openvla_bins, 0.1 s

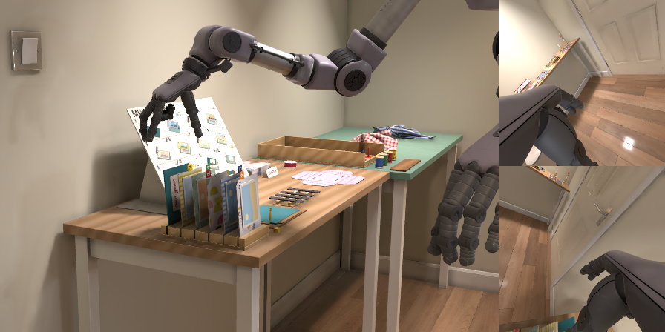R -164 -69 1406, -1 98 19, -88 8 -47, 96, tips 15 -12 123, 26 105 124, 5 106 125, -11 40 67, -27 37 62. L 245 75 675, -1 98 19, 88 -8 47, 96, tips 15 12 123, 26 -105 124, 5 -106 125, -16 -106 122, -40 -102 103. Base. Camera 439, 1 -98 -19

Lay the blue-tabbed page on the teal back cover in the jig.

129 128 128 128 131 129 242 128 131 128 128 125 128 128 125 128 128 128 128 128 128 128 128 128 128 128 128 128 255 128 128 128 128 128 128 128 128 128 128 128 128 128 128 128 128 128 128
